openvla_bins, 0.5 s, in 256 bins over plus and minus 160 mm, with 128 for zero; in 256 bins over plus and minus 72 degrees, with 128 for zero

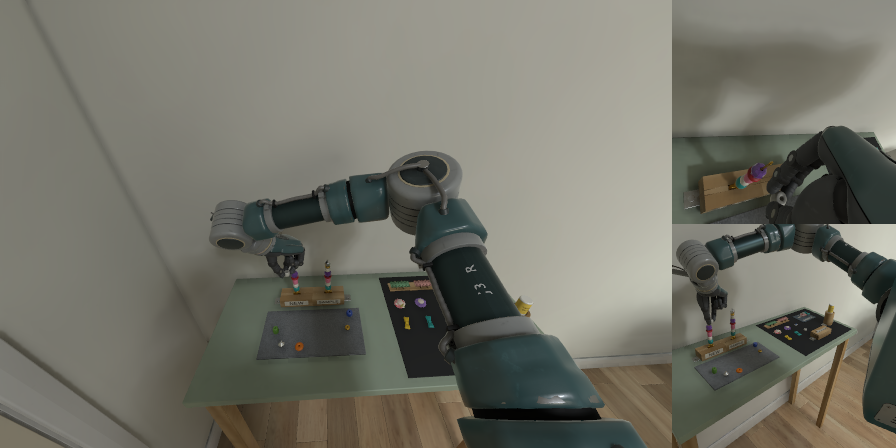R -130 120 581, 0 85 53, 62 -42 67, 7, tips 15 34 124, 24 53 126, 6 58 126, -10 42 59, -21 41 54. Base. Camera 572, 0 -85 -53

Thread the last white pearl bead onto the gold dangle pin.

138 110 148 128 132 131 0 128 128 128 128 128 128 128 127 127 128 128 128 128 128 128 128 128 128
